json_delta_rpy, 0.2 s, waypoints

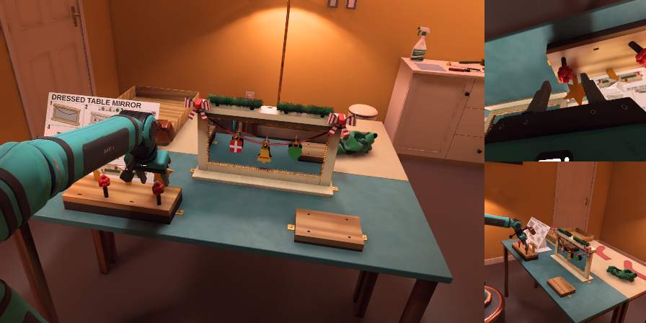R 504 16 155, 39 2 -92, -4 100 0, 58. Base. Camera -316 -377 739, 85 14 -50, 19 -98 5

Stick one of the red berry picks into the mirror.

{"arm": {"position": {"x": 9.0, "y": 1.0, "z": -21.4}, "rotation": {"roll": 0.0, "pitch": 0.8, "yaw": -0.5}}, "base": {"forward": -0.1, "left": 0.0, "turn_left": 0.0}}
